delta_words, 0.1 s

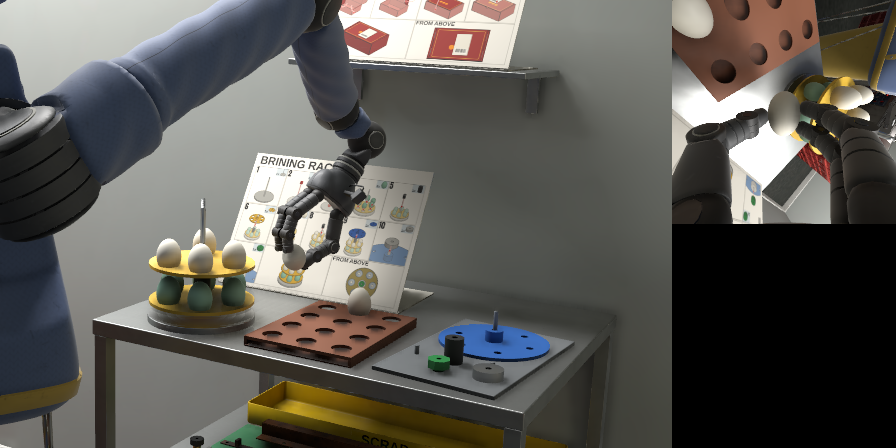R -58 434 1894, -49 78 -38, -65 -62 -44, 37, tips 0 -32 177, 15 29 178, -15 27 178. Base. Camera 1358, 1 20 98, 100 -4 0

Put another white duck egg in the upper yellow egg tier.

R left 8 up 6 away 12 tipaway 4 ccw 7 tipleft 5 close 15t500505499i500495499m500496499
